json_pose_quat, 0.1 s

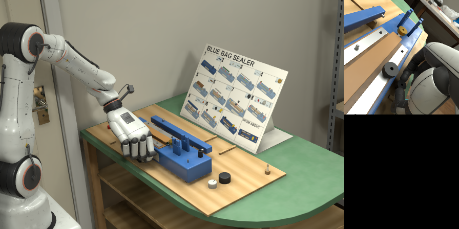R 497 64 15, 0 -2 -100, 14 -99 2, 7, tips 25 45 154, 25 85 157, 9 62 94, -14 58 84, -30 57 76. Base. Camera -321 -1293 960, 52 73 -44, 80 -60 -5
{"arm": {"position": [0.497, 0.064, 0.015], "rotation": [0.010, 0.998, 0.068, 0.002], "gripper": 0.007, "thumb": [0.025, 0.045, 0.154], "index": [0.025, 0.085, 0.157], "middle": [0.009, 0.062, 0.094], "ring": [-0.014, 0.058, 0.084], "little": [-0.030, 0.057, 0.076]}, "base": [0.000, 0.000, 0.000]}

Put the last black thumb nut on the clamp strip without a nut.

{"arm": {"position": [0.497, 0.064, 0.029], "gripper": 0.000, "thumb": [0.025, 0.050, 0.152], "index": [0.026, 0.080, 0.154], "middle": [0.009, 0.062, 0.091], "ring": [-0.014, 0.059, 0.082], "little": [-0.030, 0.058, 0.073]}}
